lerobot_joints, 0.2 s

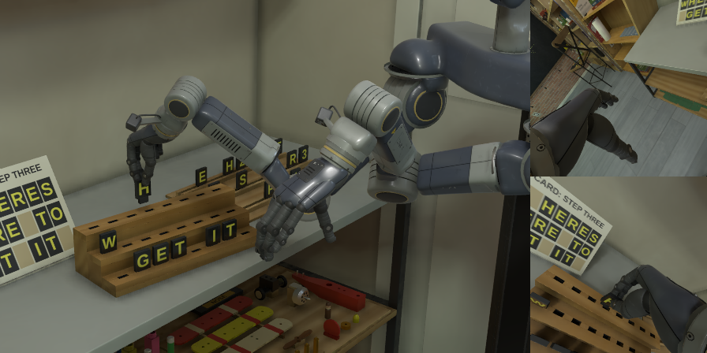R joints 1 58 22 73 -51 -94 34, 583 -438 180, 2 -7 -100, 31 -95 7, 3, tips 15 38 125, 23 56 126, 7 56 125, -10 43 56, -22 42 51. L joints -56 76 53 104 -60 -98 -32, 505 114 261, 0 0 -100, -100 0 0, 96, tips 15 12 123, 21 -106 124, 4 -106 125, -13 -107 122, -28 -104 102. Torso joints 562. Base. Camera 1078 1220 843, -40 -85 -36, -91 42 2
{"right_j1.pos": 1.0, "right_j2.pos": 57.8, "right_j3.pos": 21.7, "right_j4.pos": 72.8, "right_j5.pos": -50.8, "right_j6.pos": -93.8, "right_j7.pos": 34.5, "right_grip.pos": 3, "right_thumb_x.pos": 15.4, "right_thumb_y.pos": 37.9, "right_thumb_z.pos": 124.5, "right_index_x.pos": 23.2, "right_index_y.pos": 55.8, "right_index_z.pos": 125.5, "right_middle_x.pos": 7.2, "right_middle_y.pos": 55.7, "right_middle_z.pos": 125.1, "right_ring_x.pos": -9.9, "right_ring_y.pos": 42.8, "right_ring_z.pos": 56.0, "right_little_x.pos": -21.8, "right_little_y.pos": 42.1, "right_little_z.pos": 50.8, "left_j1.pos": -56.3, "left_j2.pos": 76.3, "left_j3.pos": 53.1, "left_j4.pos": 104.5, "left_j5.pos": -60.2, "left_j6.pos": -98.3, "left_j7.pos": -31.6, "left_grip.pos": 100, "left_thumb_x.pos": 15.1, "left_thumb_y.pos": 12.0, "left_thumb_z.pos": 123.1, "left_index_x.pos": 21.1, "left_index_y.pos": -105.7, "left_index_z.pos": 124.2, "left_middle_x.pos": 4.0, "left_middle_y.pos": -106.2, "left_middle_z.pos": 125.3, "left_ring_x.pos": -12.5, "left_ring_y.pos": -106.9, "left_ring_z.pos": 121.5, "left_little_x.pos": -28.1, "left_little_y.pos": -104.4, "left_little_z.pos": 102.2, "t1.pos": 562.4, "forward.pos": 0.0, "left.pos": 0.0, "turn_left.pos": 0.0}

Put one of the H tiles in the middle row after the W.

{"right_j1.pos": -2.2, "right_j2.pos": 60.3, "right_j3.pos": 20.2, "right_j4.pos": 65.5, "right_j5.pos": -52.5, "right_j6.pos": -93.3, "right_j7.pos": 42.1, "right_grip.pos": 0, "right_thumb_x.pos": 17.3, "right_thumb_y.pos": 55.6, "right_thumb_z.pos": 118.1, "right_index_x.pos": 21.7, "right_index_y.pos": 46.8, "right_index_z.pos": 121.6, "right_middle_x.pos": 6.1, "right_middle_y.pos": 47.7, "right_middle_z.pos": 121.4, "right_ring_x.pos": -10.0, "right_ring_y.pos": 43.0, "right_ring_z.pos": 55.9, "right_little_x.pos": -21.5, "right_little_y.pos": 42.1, "right_little_z.pos": 50.7, "left_j1.pos": -56.3, "left_j2.pos": 76.3, "left_j3.pos": 53.1, "left_j4.pos": 104.5, "left_j5.pos": -60.2, "left_j6.pos": -98.4, "left_j7.pos": -31.6, "left_grip.pos": 100, "left_thumb_x.pos": 15.1, "left_thumb_y.pos": 12.0, "left_thumb_z.pos": 123.1, "left_index_x.pos": 21.1, "left_index_y.pos": -105.7, "left_index_z.pos": 124.2, "left_middle_x.pos": 4.0, "left_middle_y.pos": -106.2, "left_middle_z.pos": 125.3, "left_ring_x.pos": -12.5, "left_ring_y.pos": -106.9, "left_ring_z.pos": 121.5, "left_little_x.pos": -28.1, "left_little_y.pos": -104.4, "left_little_z.pos": 102.2, "t1.pos": 562.4, "forward.pos": 0.0, "left.pos": 0.0, "turn_left.pos": 0.0}
